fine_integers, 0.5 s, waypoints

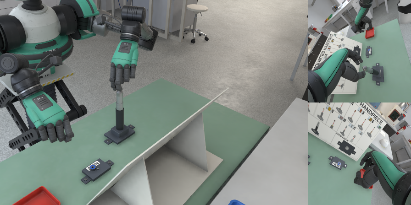R 530 -235 153, 3 7 -100, 100 0 3, 11, tips 17 28 106, 18 66 107, 6 43 75, -9 40 66, -21 39 60. L 502 12 213, -1 -1 -100, -50 87 0, 30, tips 15 -24 124, 23 -69 126, 6 -69 125, -10 -40 66, -22 -39 60. Base. Camera 1066 -528 656, -51 66 -55, 76 64 6
53034,-23502,15268,-21959,-22054,-1079,1145,1727,2827,10613,1769,6595,10732,611,4350,7470,-947,4045,6625,-2069,3889,5983,50178,1167,21255,8062,-30300,58,2975,1484,-2441,12433,2345,-6945,12567,606,-6886,12532,-1002,-4008,6621,-2166,-3920,5963,0,0,0

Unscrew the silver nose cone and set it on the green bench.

53044,-23512,15266,-21955,-22052,-1083,1153,1732,2821,10614,1750,6587,10719,607,4353,7497,-948,4039,6616,-2048,3890,5992,50214,1175,20534,1114,-31365,147,3038,1465,-2393,12458,2344,-6965,12570,604,-6904,12539,-1004,-4010,6623,-2093,-3887,5962,0,-5,-1
